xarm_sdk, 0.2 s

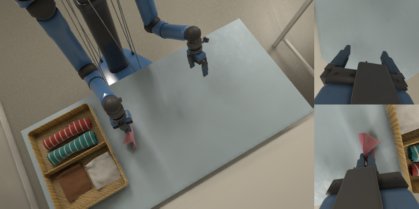R 612 -156 153, 31 1 -95, -19 -98 -7, 11. L 507 326 143, 43 0 -90, -89 -17 -42, 94. Base. Camera 932 -107 1318, -29 12 -95, 49 87 -4
right.set_servo_cartesian([612.0, -155.6, 153.5, -175.9, -17.5, -12.0])
right.set_gripper_position(103)
left.set_servo_cartesian([506.9, 326.4, 142.7, -155.1, -4.1, -81.1])
left.set_gripper_position(848)
base.move(0.0, 0.0, 0.0)

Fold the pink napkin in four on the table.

right.set_servo_cartesian([616.2, -161.6, 168.3, -174.2, -20.5, -16.3])
right.set_gripper_position(57)
left.set_servo_cartesian([507.1, 326.6, 142.6, -155.1, -4.1, -81.1])
base.move(-0.1, 0.0, 0.0)
